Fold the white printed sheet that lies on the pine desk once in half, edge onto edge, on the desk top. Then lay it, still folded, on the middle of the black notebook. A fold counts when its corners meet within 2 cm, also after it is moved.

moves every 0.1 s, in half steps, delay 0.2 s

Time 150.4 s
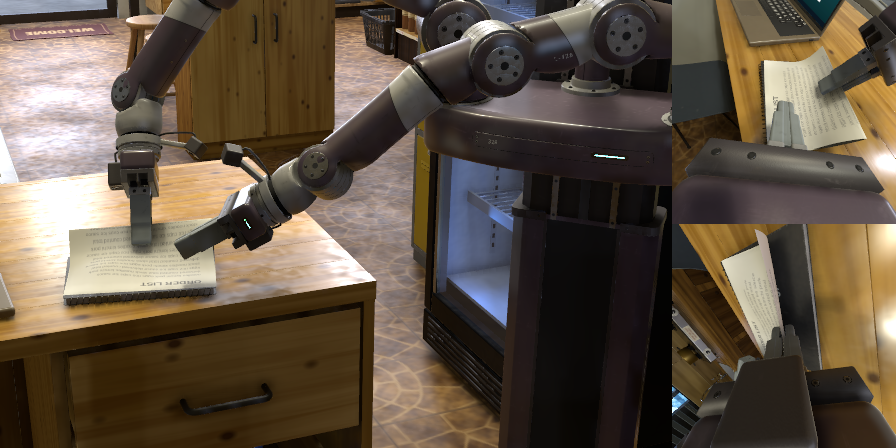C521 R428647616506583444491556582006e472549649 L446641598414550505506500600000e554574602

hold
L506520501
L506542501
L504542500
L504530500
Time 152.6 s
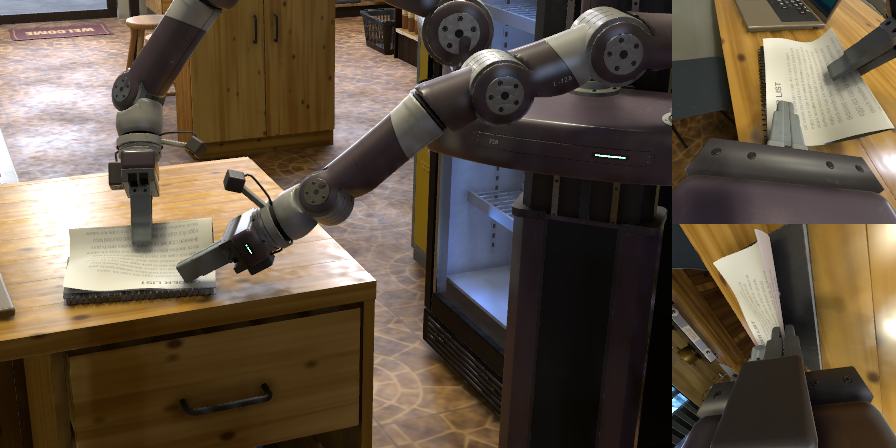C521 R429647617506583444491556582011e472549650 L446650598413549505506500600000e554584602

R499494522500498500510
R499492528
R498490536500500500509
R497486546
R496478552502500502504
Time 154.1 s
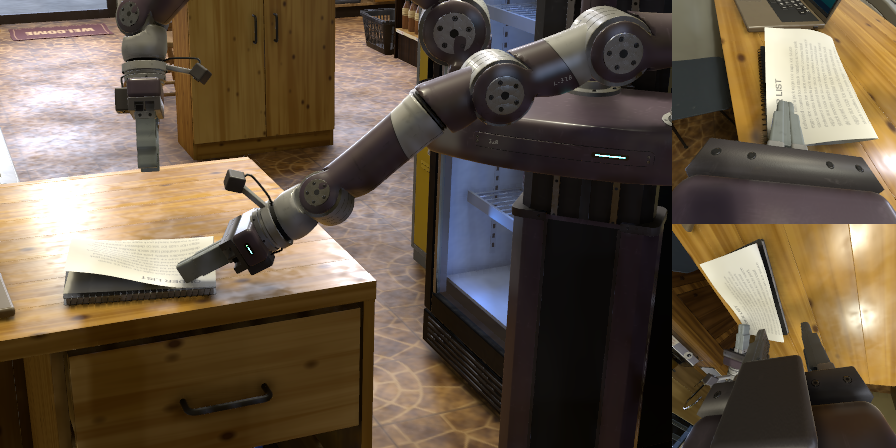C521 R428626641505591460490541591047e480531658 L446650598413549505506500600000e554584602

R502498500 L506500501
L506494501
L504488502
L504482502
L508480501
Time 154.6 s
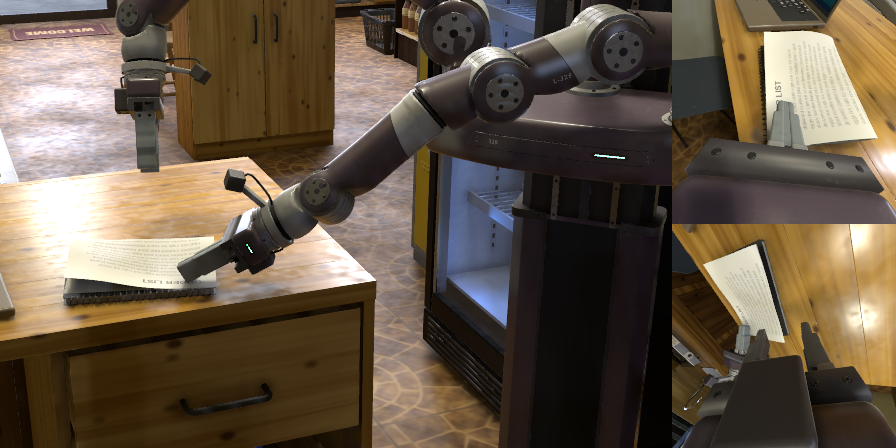C521 R428626641505591460490541591047e480531658 L446649598413550505506500600000e554583602

L510474501
L512468501
L514462502500500500518
Re498506502 L526456501e504438500
L540456501500500500534
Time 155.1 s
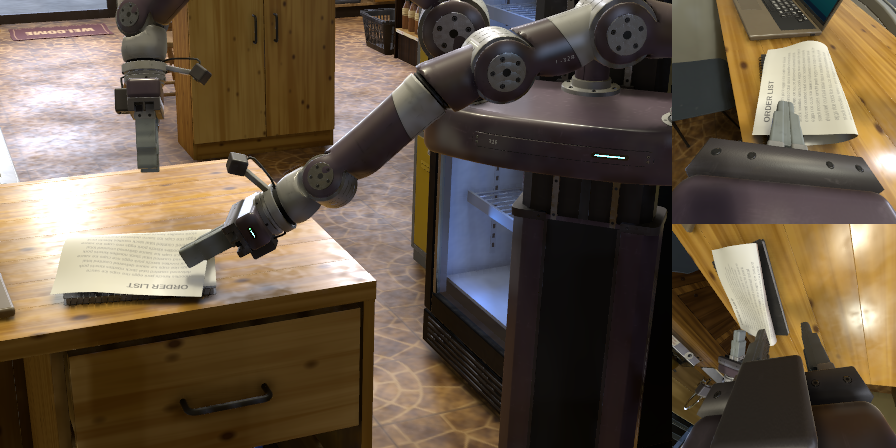C521 R428626641505591460490541591047e480531658 L448642598413550505506500600006e555574602

L546458499
L548460500500500500522
L548462500
L546464499500500498522
L546464499
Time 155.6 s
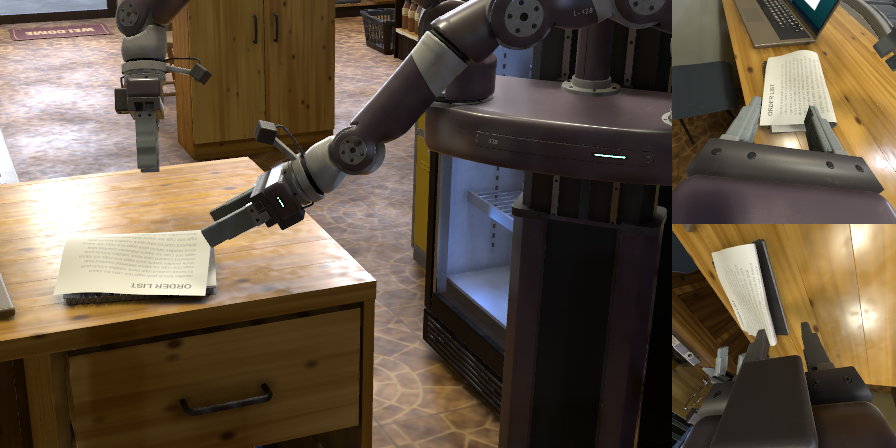C521 R428626641505591460490541591047e480531658 L459631597413549504505500600062e560555602

L544464501
L528478501
L510492501500502500500
hold
L502498500
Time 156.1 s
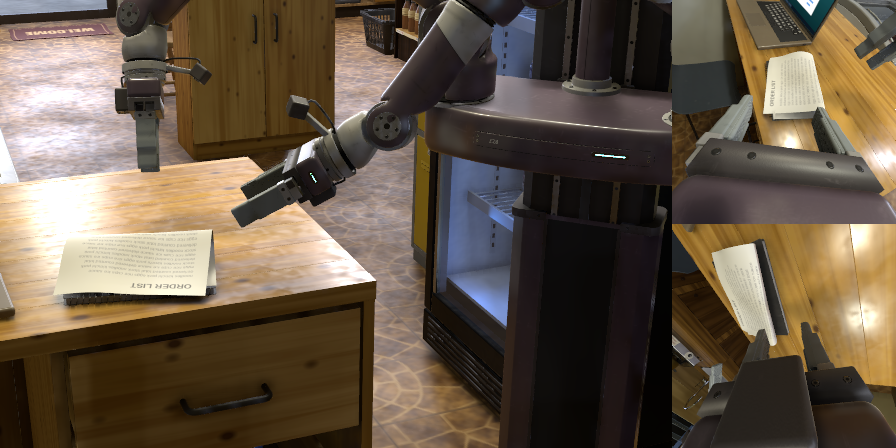C521 R428626641505591459490541591047e480531658 L468625597414550505506500600084e565545601

L500500498500500500479
L489518487
L477536473500500500466
L472546467
L470546466500500502479
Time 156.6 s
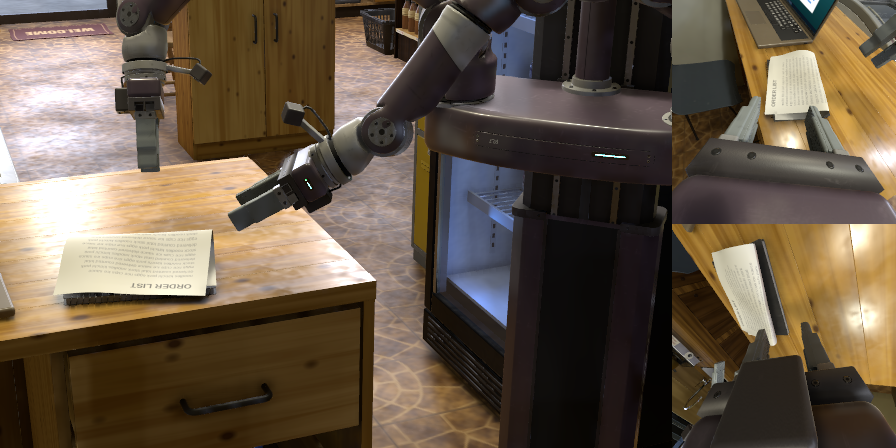C521 R428626641505591459490541591047e480531658 L465628595414550505506500600049e564547601

L472546467
L471546469500498500485
L471544471
L473542473500500502495
L478538481
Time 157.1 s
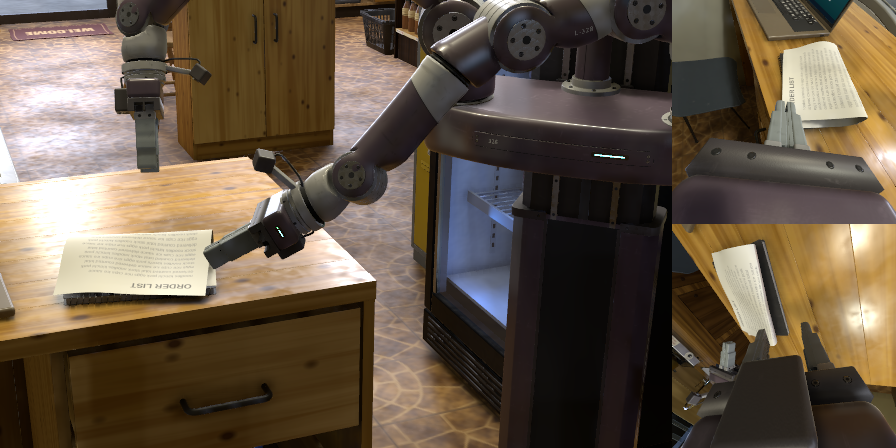C521 R428626641505591460490541591047e480531658 L455642586414551505506500600002e557568594

L481530492
L482526498
L484524502
L487520505
L493512509
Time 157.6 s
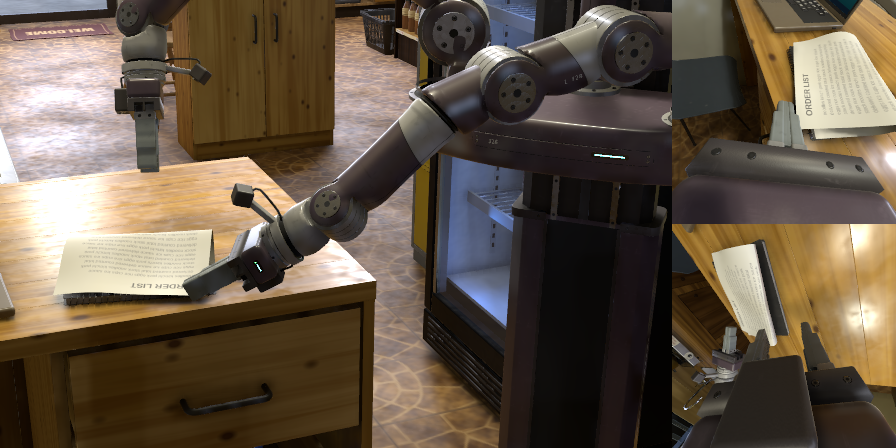C521 R428626641505591460490541591047e480531658 L449651583414550506506500600000e556584593

L498504514
L502498514
L506496515
L508494515
L509492513
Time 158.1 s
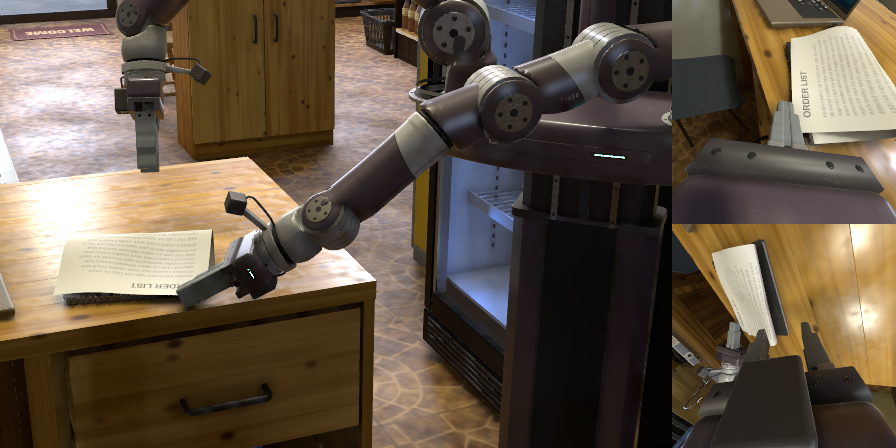C521 R428626641505591460490541591047e480531658 L448653586413550505506500600000e556587595

L509492513
L509492513
L509492511
L507492507
hold
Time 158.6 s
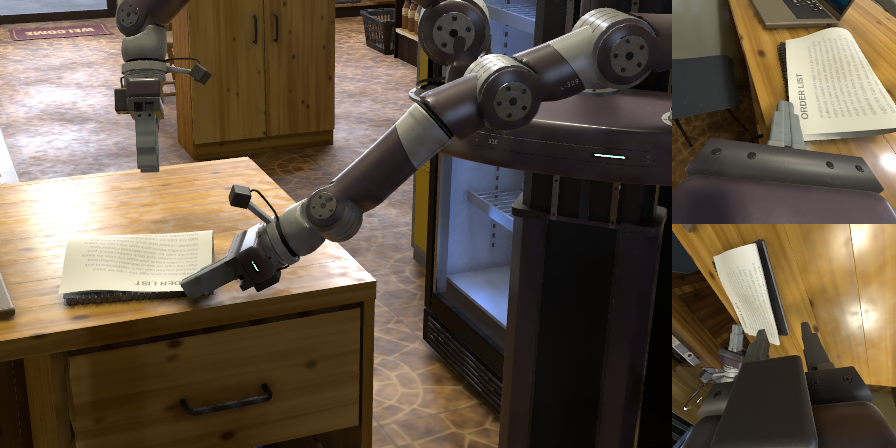C521 R428626641505591460490541591047e480531658 L449652589413550505506500600000e556584597

hold
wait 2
L504498498
L505498494
L505498493
L505496493
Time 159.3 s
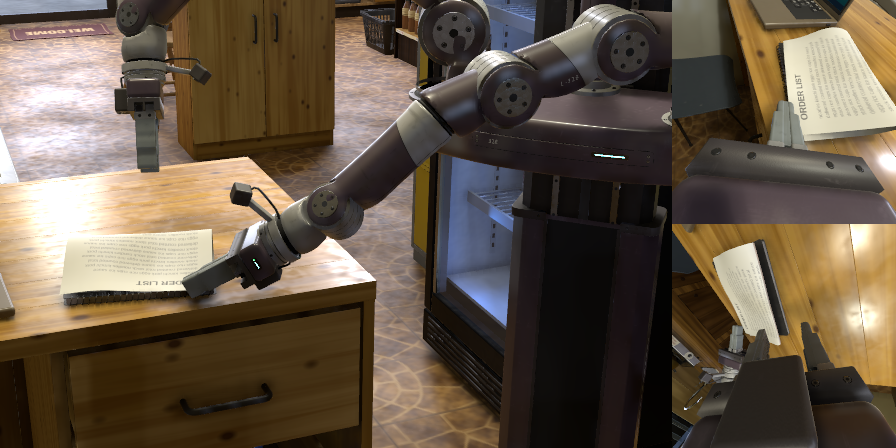C521 R428626641505591460490541591047e480531658 L449652588413550505506500600000e556583596

L507492489
L512488485500500500510
L521478490500500500509
L531466495500500500520
L538454504
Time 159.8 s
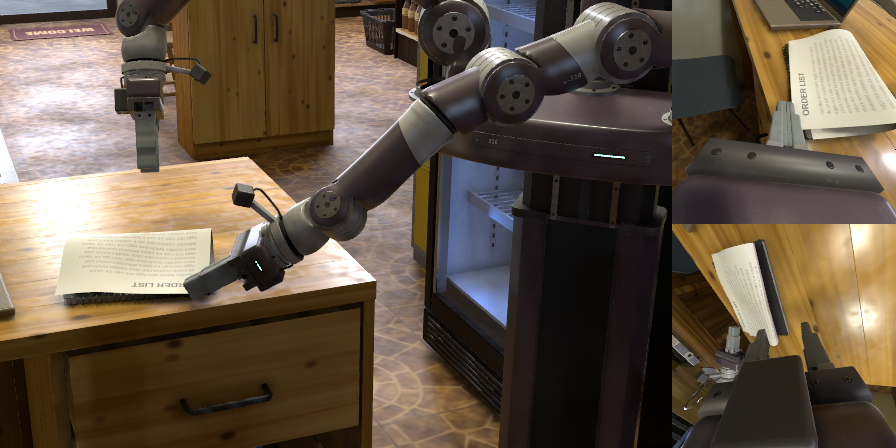C521 R428626641505591460490541591047e480531658 L451650585414550505506500600008e556582595

L543448515500500500520
L544444521
Re498506502 L544446523500500498523e515422512
L541450527
L537454526500500500522
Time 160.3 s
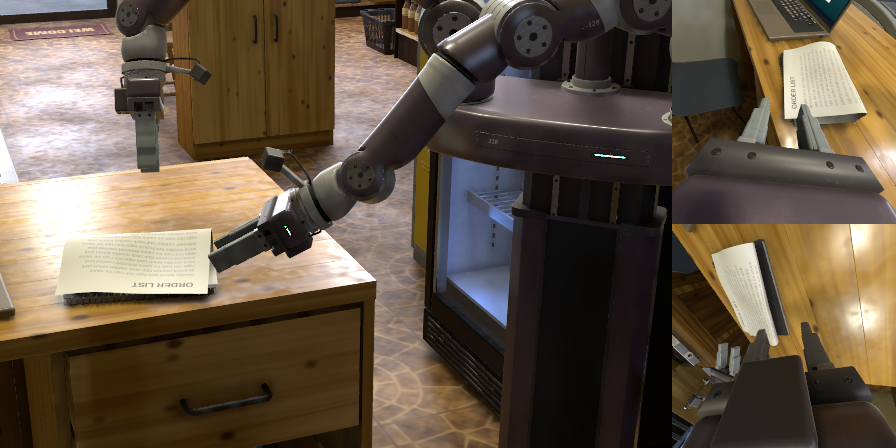C521 R428626641505591459490541591047e480531658 L461638588413549505506500600054e560563595

L535456528
L533460526
L522474517
hold
hold
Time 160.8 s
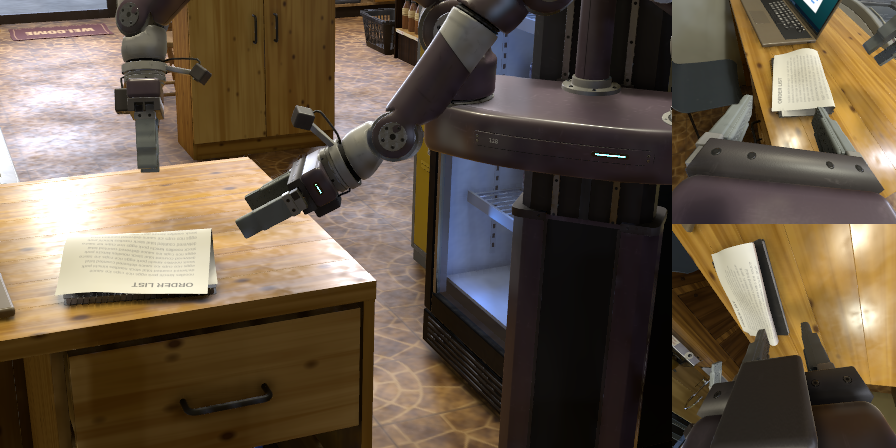C521 R428626641505591459490541591047e480532658 L470626594413550504505500600084e566546600

L502498500500502500500
hold
hold
R503500488504514498504
R501504476507530495508 L502498502
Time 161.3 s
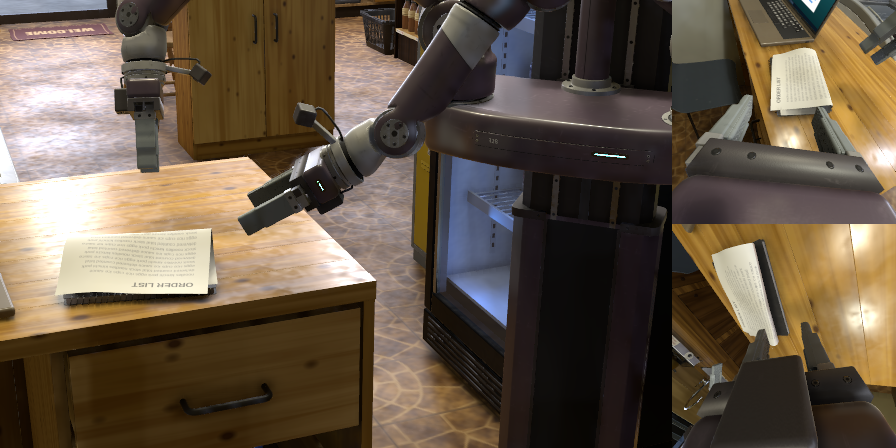C521 R428626641505591460490541591047e480531658 L470626594414550505506500600084e566546599

R501504470509536493500
R501504472509536493504
R503502472509536493500
R503504472507536493504
R503504474507536495500
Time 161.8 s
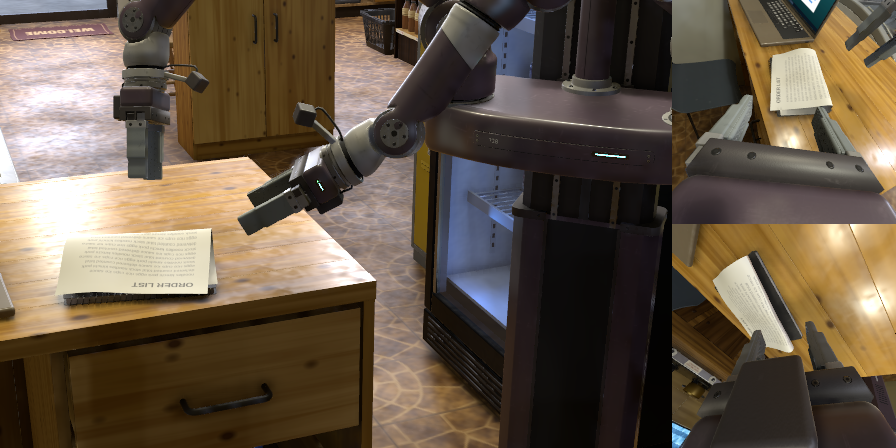C521 R428628634499594465518534592059e482529653 L470626594414550505506500600084e566546599

R501504474509536495504
R503502472509536493500
R503502472509536493504
R503504474509536495500
R503504474507534495504
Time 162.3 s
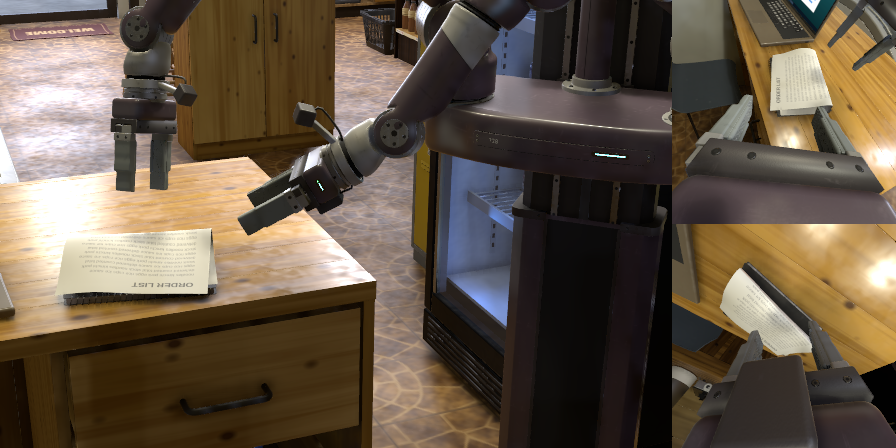C521 R428630625494597475554524581071e483528644 L470626594414550505506500600084e566546600

R503504472507536493500
R503504474509536493504
R503504474509536495500
R505504472509536495504
R505504472507536493500
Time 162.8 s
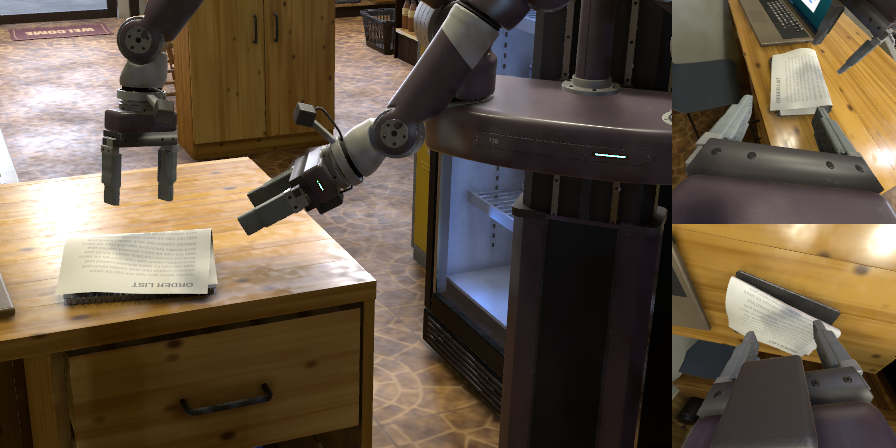C521 R428632618493599485579514559079e483529637 L470626594414550505506500600084e566546600

R503502474507536493504
R505502474509536495500
R505504472509536495504
R505504472507536493500
R505506472507536493503
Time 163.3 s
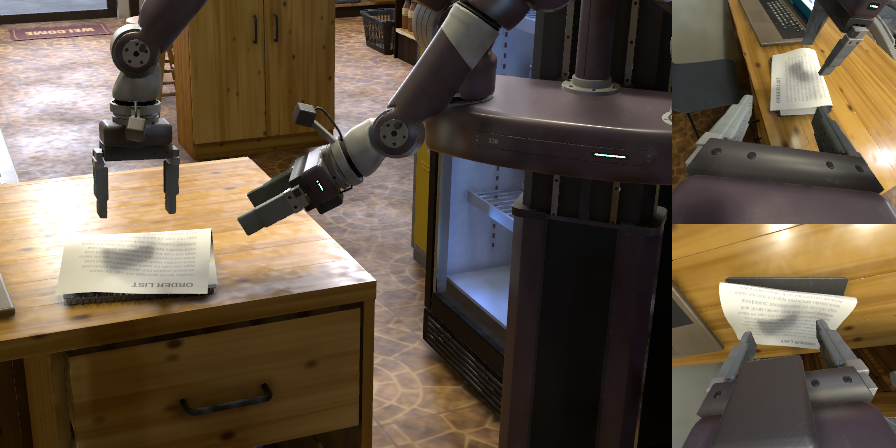C521 R428633610496600495595505529091e482532630 L470626594414550505506500600084e566546600

R505520474507530495500
R504532478504520496500
R504538486502510498500
R503536494
R504528500
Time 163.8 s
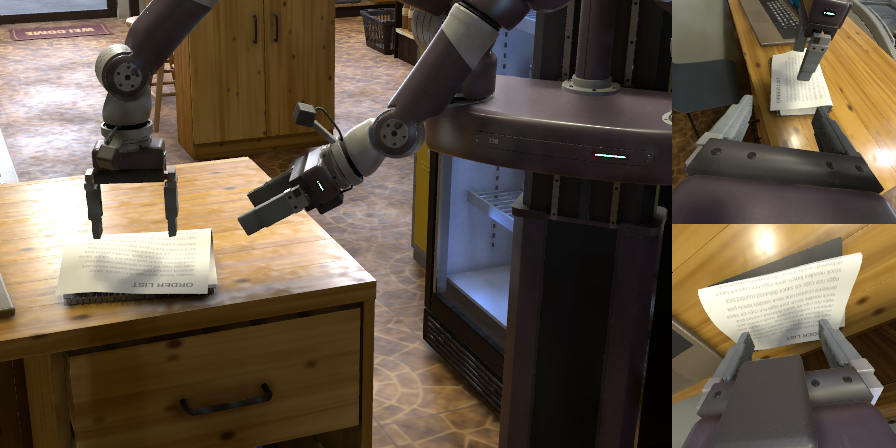C521 R429639604501600500600499507094e480538624 L470626594414550505506500600084e566546600

R505520507500498502500
R505514511500496502500
R504512515500494500500
R506508517500492500500
R506506519500490502500
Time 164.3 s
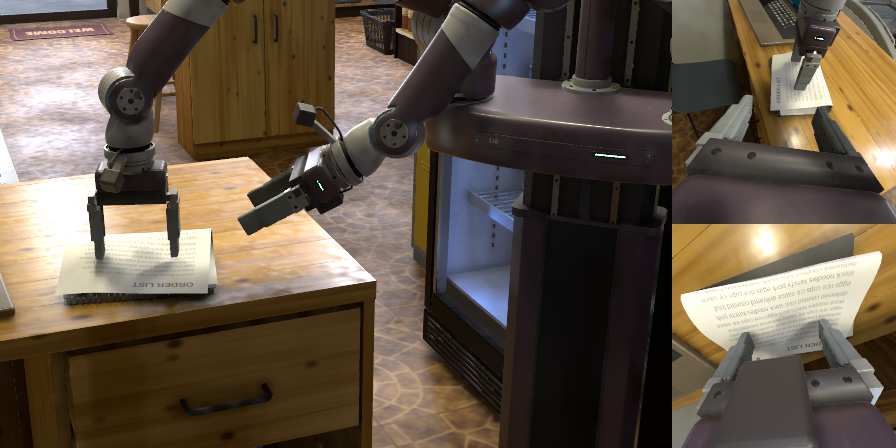C521 R429647605500600500600500509094e478544624 L470626594414550505506500600084e566546600

R506502519500490502500
R506500519500490500500
R506500521500492500500
R506500521500492500500
hold
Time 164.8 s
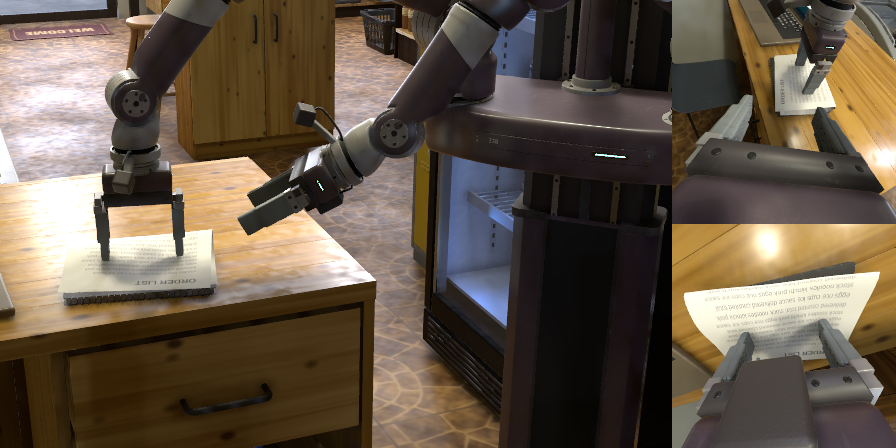C521 R430648610500600500598500518094e478543626 L470626594414550505506500600084e566546600

hold
R504496500
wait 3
R502498502
R504504504500498500500
R504508504500496500500
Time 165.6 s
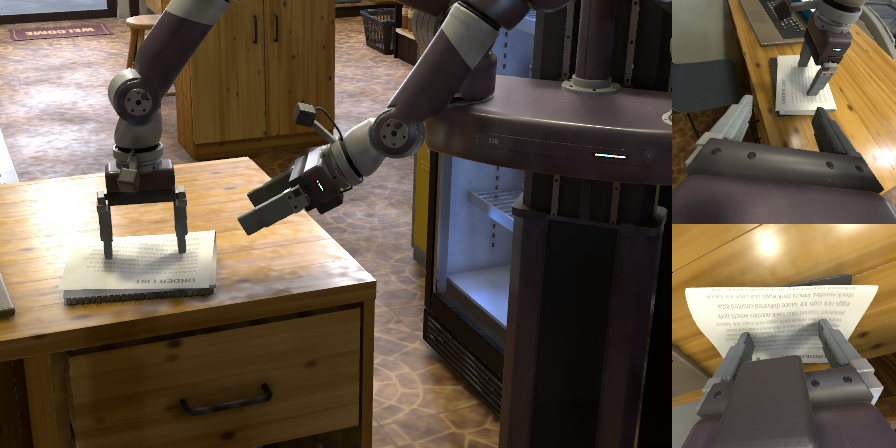C521 R430648612500600500598500520094e478542627 L470626594414550505506500600084e566546600

R504510504500494500500
R504510504
R504512504500498500500
R504510502500498500500
R504508502
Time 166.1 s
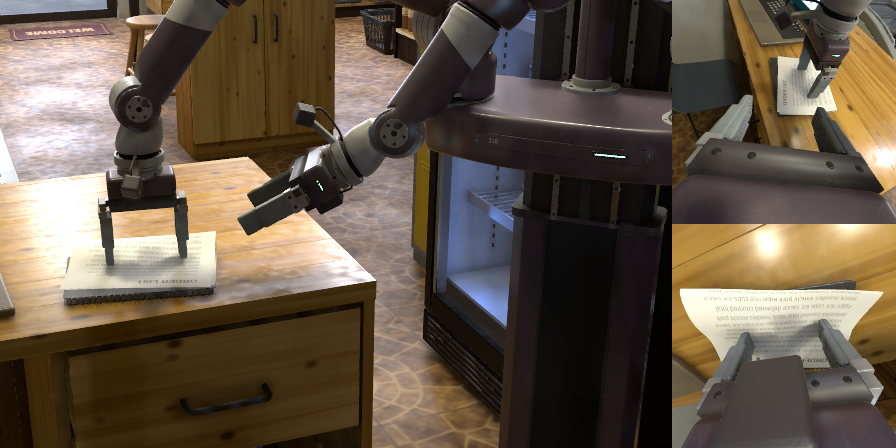C521 R431652612500600500597500524094e477544627 L470626594414550505506500600084e566546600

R504508502500498502500
hold
hold
R504506500500500498500
hold
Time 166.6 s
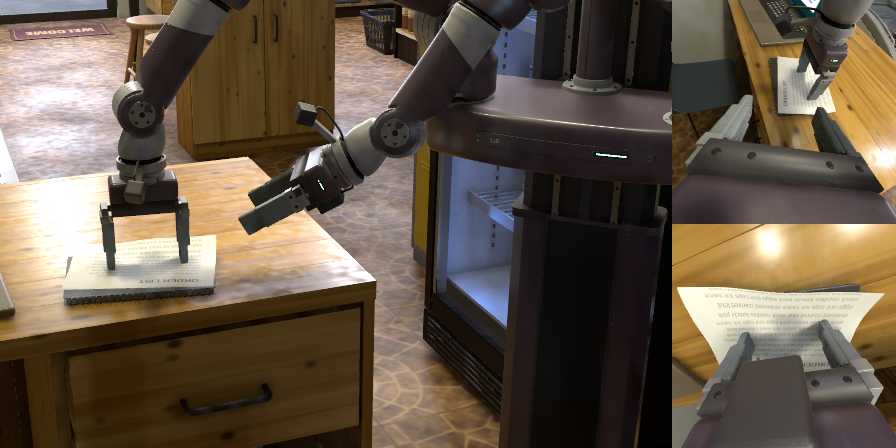C521 R431653613499600500597501525094e476545627 L470626594413550505506500600084e566546600

L502498500
hold
R504506502500498498500
R502506502500496498500
R502504502500492498500
R502504504500490498500
R502504504500492498500
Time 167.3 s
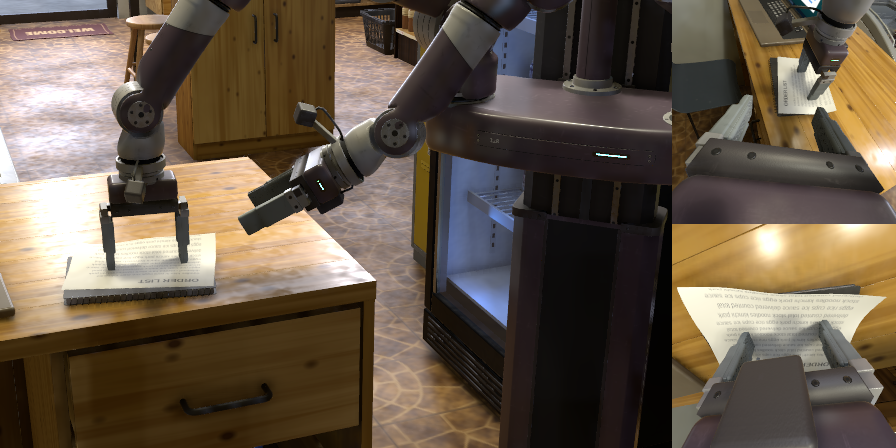C521 R430653613499600500596501527094e476545627 L470626594413550505506500600084e566546600

R502504504500492500500
R502504504500492500500
hold
R504504502500498498500
R504504500
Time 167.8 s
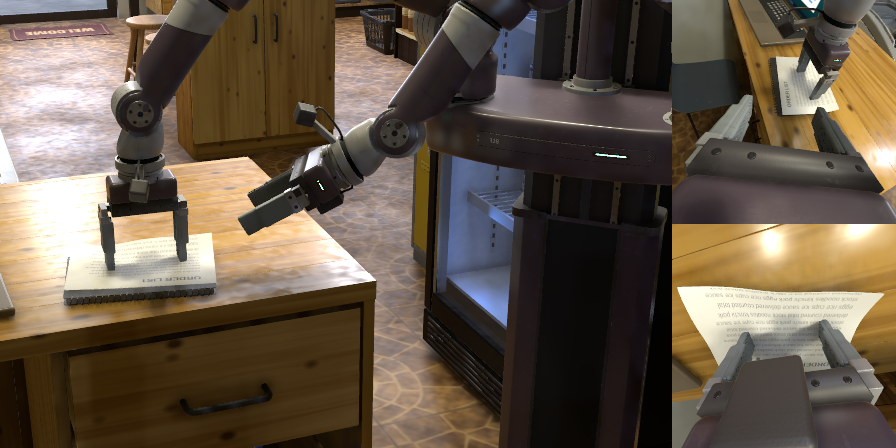C521 R430653613499600500594501534094e476545628 L470626594414550505506500600084e566546599

hold
R504502500
R504498500
R504492500500498500500
R504488500
R504484502500498500500
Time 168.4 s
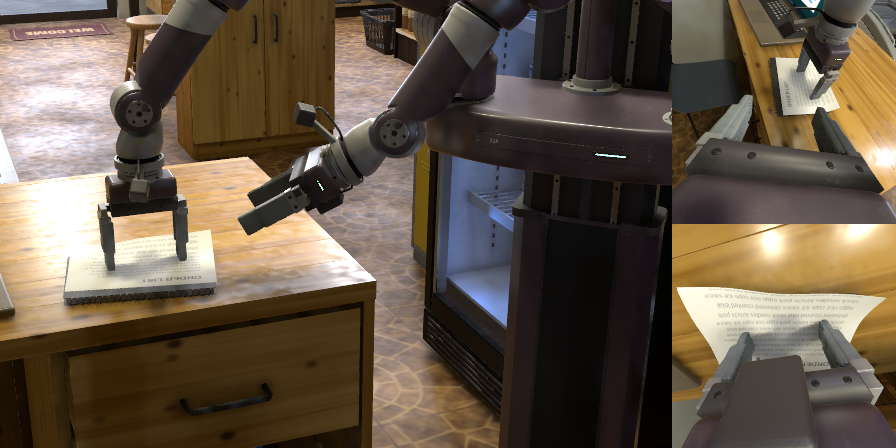C521 R430653613500600500594500534094e476545628 L470626594414550505506500600084e566546600

R504484502
R502486500
R502486500
R502484500500498500500
R504484500
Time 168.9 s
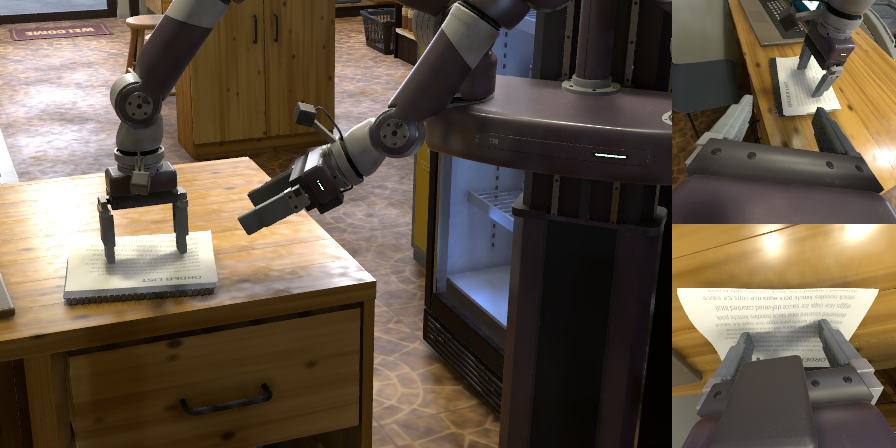C521 R430649613500600500594500535094e477542628 L470626594414550505506500600084e566546600

R504484500
R502484500
R502482500
R502482500
R504482498
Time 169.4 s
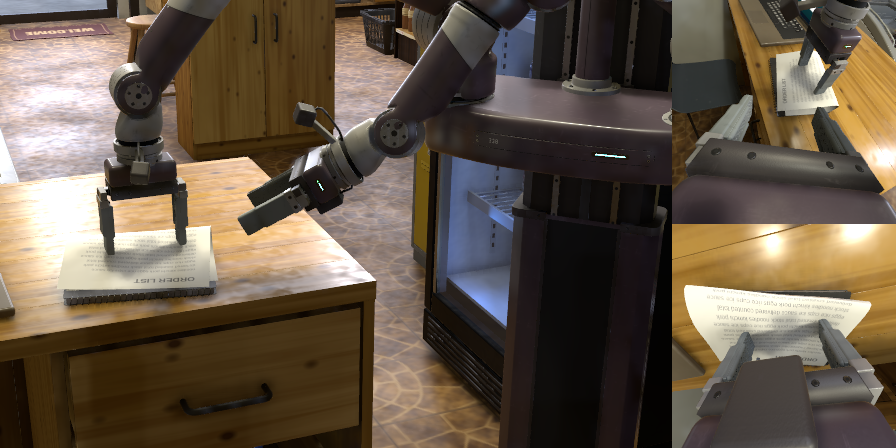C521 R430646613500600500593500536094e478540628 L470626594414550505506500600084e566546600

R504476498
R504466498500498500500
R502452496
R503442494
R503436492
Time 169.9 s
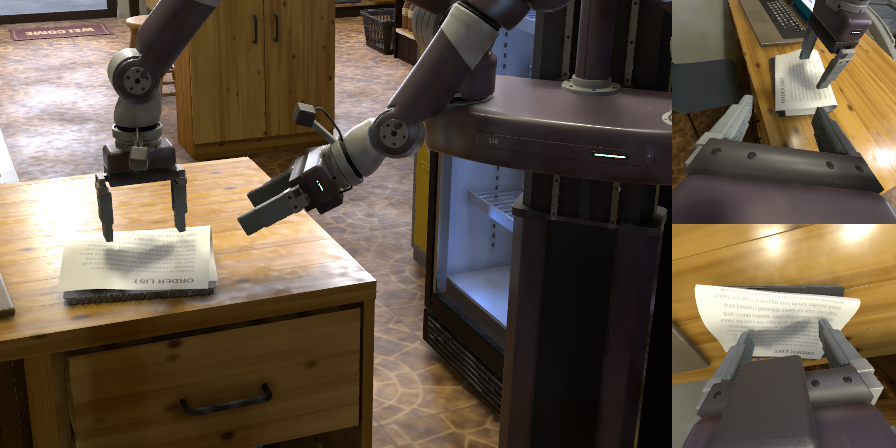C521 R430639612500600500593500537094e481534629 L470626594414550505506500600084e566546600

R505444493
R504470496
R502490500
hold
hold
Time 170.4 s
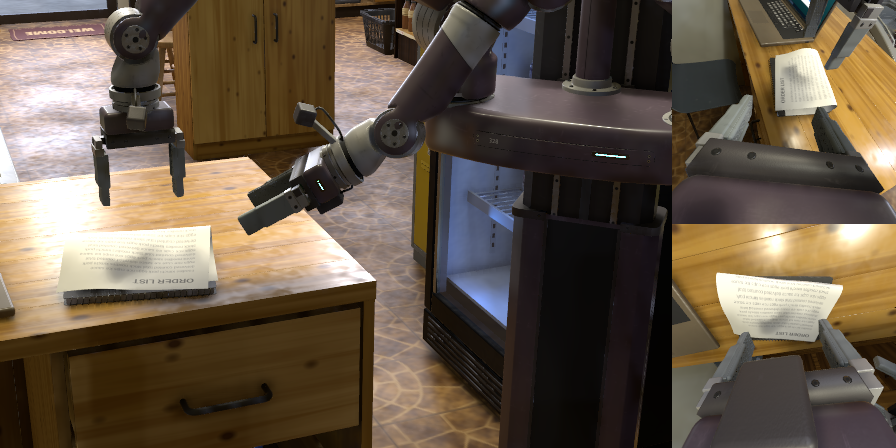C521 R431627611500600500593500537094e484529629 L470626594414550505506500600084e566546600

R520526498500514500500 L489510507500500500483
R539556496500526500500 L475524511500500500466
R539564496500528500500 L468530512
R532558500500524500500 L468530512500500500483
R519544506 L470528513
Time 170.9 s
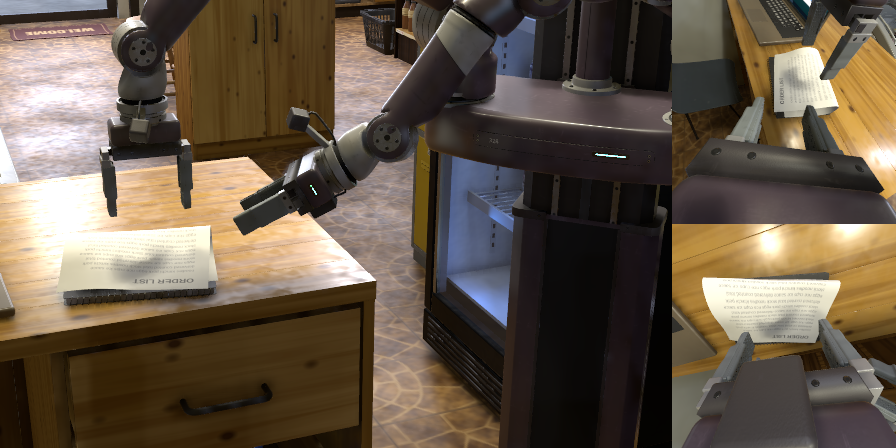C521 R435635610500600500597500525094e484532627 L466630595414550505506500600050e563552600

R509534509500504500500 L470528513500498502483
R503524512 L470528513
R502520516 L470530513500500500483
R500516518 L468528512
R500514518 L473526511
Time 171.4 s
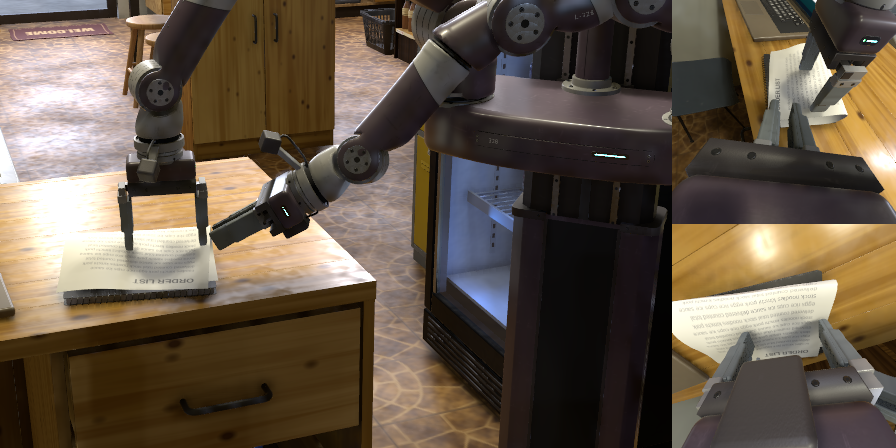C521 R438646612500600500599499517094e481537627 L456638599414550505506500600002e558565602

R502512518 L485516506
R502510516
R502510514
R501510512
R501512510
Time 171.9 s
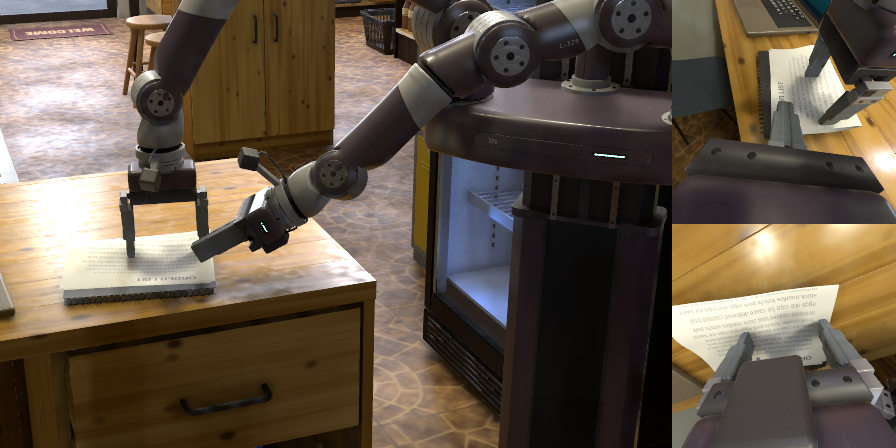C521 R438650617500600500599500517094e479539630 L451643600414550505506500600000e556571603

R501512508 L502498502
hold
R504502502
hold
hold
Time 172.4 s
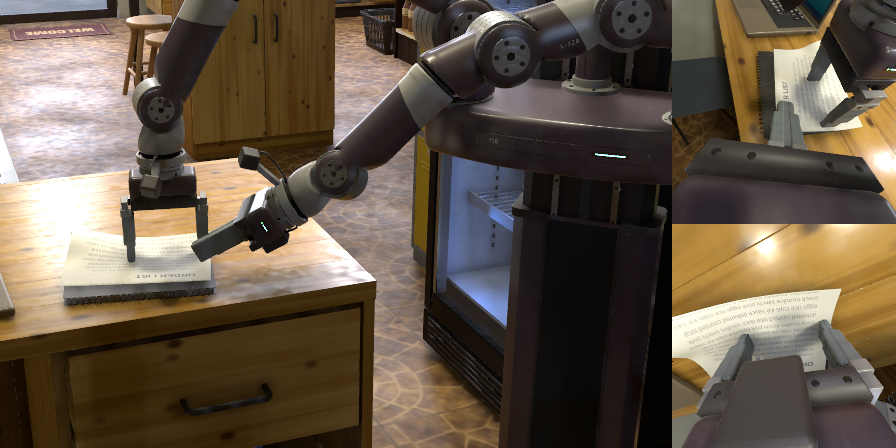C521 R437653618500600500599500517094e478541630 L451643600414550505506500600000e556571603

hold
hold
L500498500
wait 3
R505500494500498500500 L498502498
R508500487500496500500 L494508495
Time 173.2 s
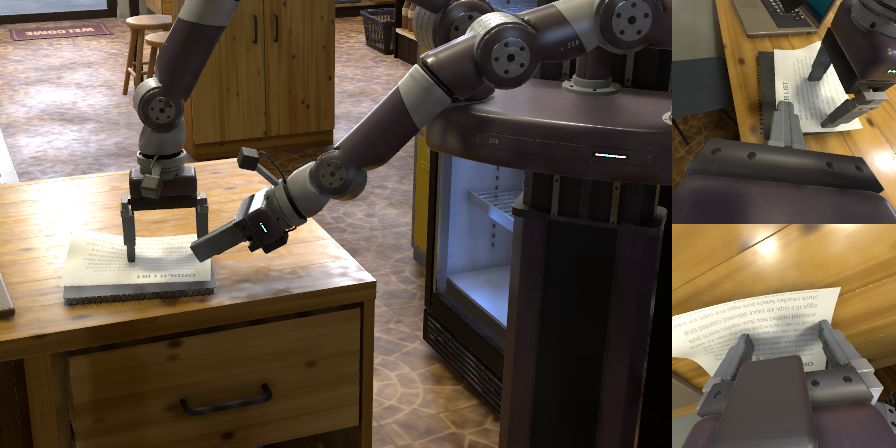C521 R437653618500600500599500517094e478541630 L451643600414550505506500600000e556572603

R508498483500494498500 L495510491
R506498481500492498500 L495508491
R506500481500492500500 L495508491
R506500483500494500500 L495510493
R505500489 L496510496
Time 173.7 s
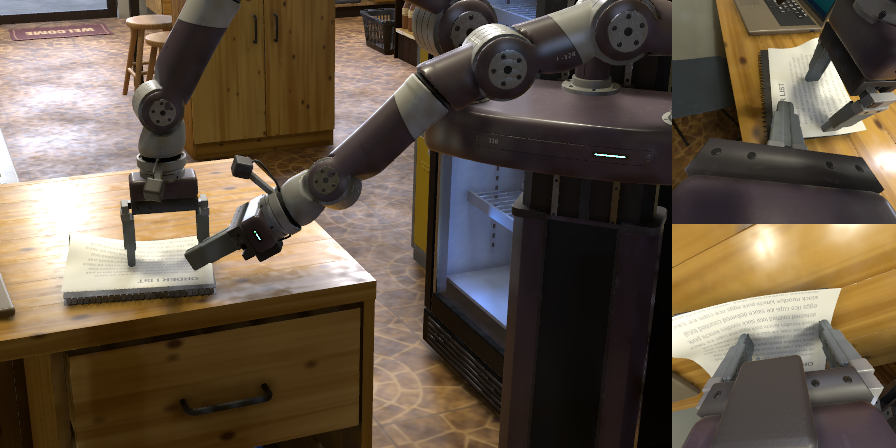C521 R438653614500600500597500522094e479541627 L448646598414550505506500600000e555577602

L500512498
L502512500
L502512502
L502514500
L502512500
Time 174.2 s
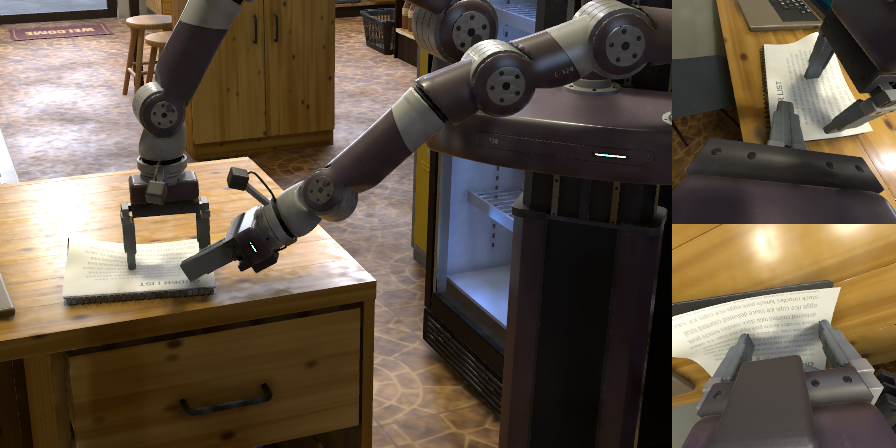C521 R438653612500600500597500524094e479541626 L447650597414550505506500600000e554581602

L504512500
hold
hold
R502494504 L504510500
R501488508 L504508500498500498500
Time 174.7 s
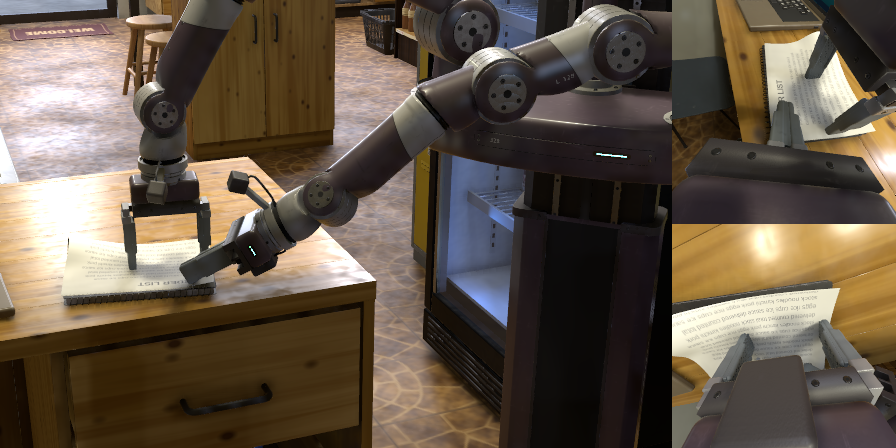C521 R438653612500600500597500524094e479541626 L447650597413549506506500600000e555583602

R498488518500504500500 L506506501
R497492528500506500500
R496496532500506500500
R496498532500504500500 L506506503
R497498530500504500500
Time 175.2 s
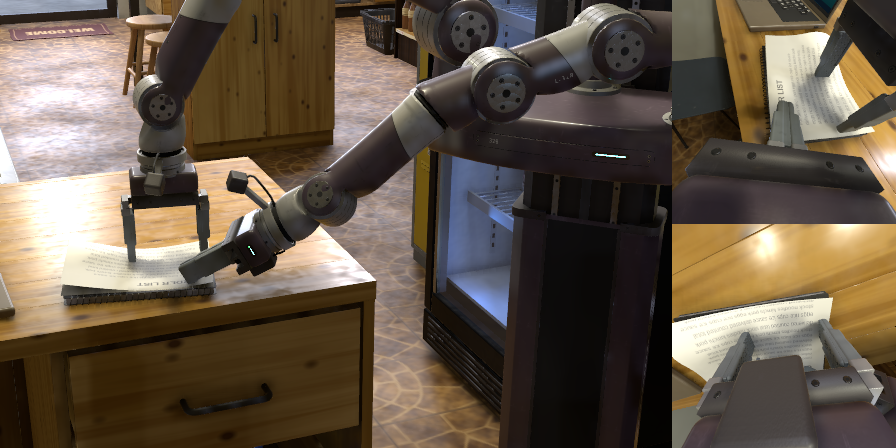C521 R437651618500600500598500520094e479539630 L447650597413549505506500600000e555583602

R497500530500504500500
R497502526500504500500
R497504522
R498510514 L506506501
R501512506
